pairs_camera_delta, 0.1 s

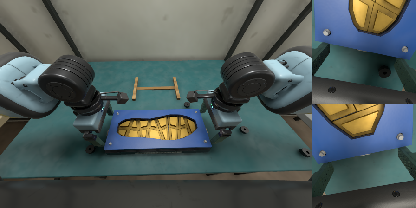R 187 74 374, 4 63 78, -2 -78 63, 110. L -176 81 368, -4 63 78, 3 78 -63, 110. Base. Head 0 52. Camera 394, 0 -62 -78

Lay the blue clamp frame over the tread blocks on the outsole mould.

R: position x=-8 y=+3 z=+2 rotation rx=+0.2 ry=-1.3 rz=+1.1 grip=+1 | L: position x=+8 y=+3 z=+3 rotation rx=+0.2 ry=+1.5 rz=-1.0 | base forward=+0 left=+0 turn_left=+0.0
